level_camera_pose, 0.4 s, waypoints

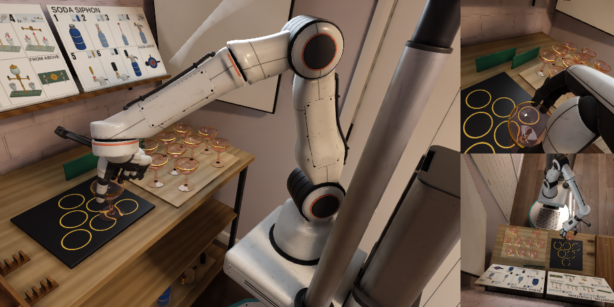R -282 517 652, -31 95 4, 11 -1 99, 78, tips 21 12 177, 34 112 178, 9 109 178, -14 60 80, -31 59 72. Base. Camera 699, 6 50 87, 99 -11 0
R430629413469595504511499599078t500500500i500500500m500500500r500500500l500500500 B500500500

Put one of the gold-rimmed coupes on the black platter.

R410637402468595498493500600063t501514500i499493499m500494499l501500500
